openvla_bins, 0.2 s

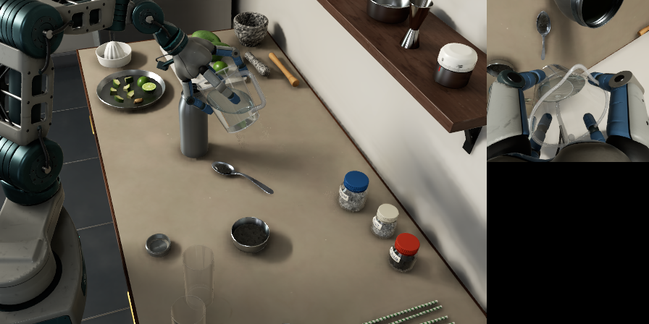R -41 -178 1255, 65 53 54, 69 -71 -14, 104, tips 0 -65 157, 59 0 157, 0 57 156, -59 0 158. Camera 990, 4 -74 -67

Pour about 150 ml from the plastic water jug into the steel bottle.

124 122 130 127 127 124 141 128 128 128 128 128 128 128 128 128 128 128 128
